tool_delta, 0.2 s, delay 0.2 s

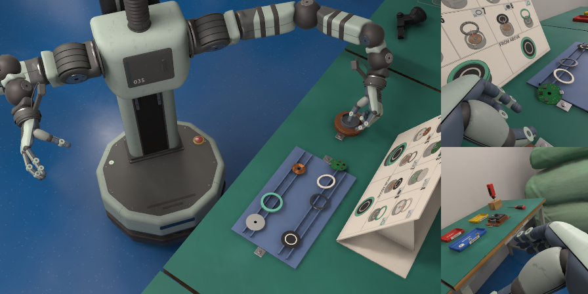R -413 1090 791, 79 45 -41, -44 -5 -90, 81, tips 13 -10 103, 18 89 104, 3 90 105, -11 90 102. L 380 1242 1024, -63 71 -32, -46 -1 89, 12, tips 13 -22 104, 13 -58 105, 5 -36 62, -9 -34 55. Base. Camera 2089, -1 80 60, 100 1 0

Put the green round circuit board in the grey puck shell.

R500500500500500500500 L506496503501500500511t500509500i500492500m500500500r500500500 B500500500
